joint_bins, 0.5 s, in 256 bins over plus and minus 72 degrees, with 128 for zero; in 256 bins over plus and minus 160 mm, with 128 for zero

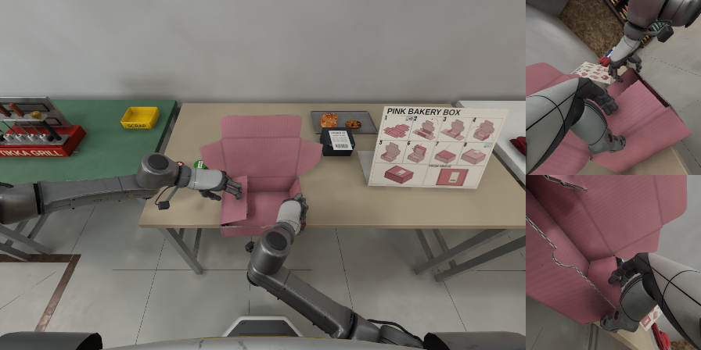R joints 3 9 -56 104 -55 -92 53, 465 -115 76, 25 -50 -83, 94 -9 33, 64, tips 12 11 133, 28 87 135, 3 95 135, -11 44 70. L joints 44 59 -79 96 -40 23 80, 524 117 110, 16 -32 -94, -4 94 -33, 50, tips 13 -18 134, 25 -85 136, 7 -84 136, -11 -43 71. Torso joints 819. Base. Head 0 52. Camera 127 2 731, 62 0 -79, 0 -100 0

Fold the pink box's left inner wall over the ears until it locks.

128 128 128 128 128 128 128 120 128 128 128 128 128 128 128 128 128 128 128 128 169 119 78 127 93 110 181 116 128 128 128 129 131 128 128 130 128 128 128 128 128 128 128 128 128 128
